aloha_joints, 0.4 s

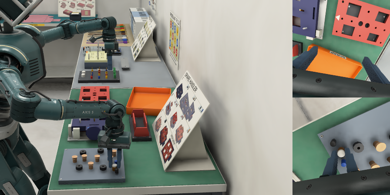R joints 75 69 -87 94 84 -79 -54, 449 -403 25, 0 0 -100, -98 17 0, 19. L joints 92 62 -77 105 94 -103 44, 439 308 197, 1 -1 -100, -2 100 -1, 110. Torso joints 426. Base. Camera 427 -1732 763, 9 94 -34, 100 -9 2
[1.599, 1.087, -1.349, 1.831, 1.646, -1.793, 0.770, 1.00, 1.309, 1.205, -1.525, 1.645, 1.458, -1.382, -0.948, 0.17, 0.426, 0.000, 0.000, 0.000]

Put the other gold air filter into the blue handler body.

[1.599, 1.088, -1.349, 1.831, 1.646, -1.793, 0.770, 1.00, 1.318, 1.211, -1.519, 1.651, 1.462, -1.397, -0.949, 0.00, 0.426, 0.000, 0.000, 0.000]
